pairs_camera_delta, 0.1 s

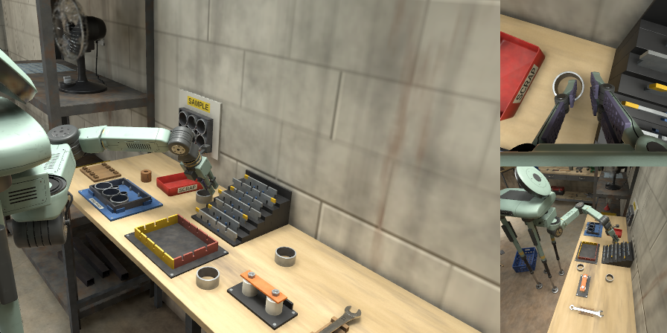R -144 70 1498, 28 61 74, 85 20 -49, 22. Camera 697, 7 -93 -37

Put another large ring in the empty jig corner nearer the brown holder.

position x=+0 y=+9 z=+5 rotation rx=+0.0 ry=-0.1 rz=-0.1
